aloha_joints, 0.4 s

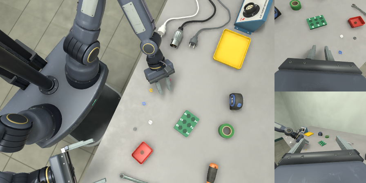R joints -7 -9 -11 138 93 51 45, 376 -83 285, 57 82 -7, 82 -58 -3, 110. L joints 89 20 70 131 -7 10 127, 415 275 66, 59 -32 -74, -47 -88 0, 30. Torso joints 478. Camera 440 46 937, -13 17 -98, 82 58 -1
[1.556, 0.341, 1.223, 2.285, -0.130, 0.171, 2.208, 0.27, -0.118, -0.164, -0.196, 2.416, 1.622, 0.885, 0.784, 1.00, 0.478]

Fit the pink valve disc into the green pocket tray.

[1.745, 0.477, 1.224, 2.189, -0.188, 0.298, 2.029, 0.27, -0.118, -0.164, -0.195, 2.416, 1.623, 0.884, 0.783, 1.00, 0.478]
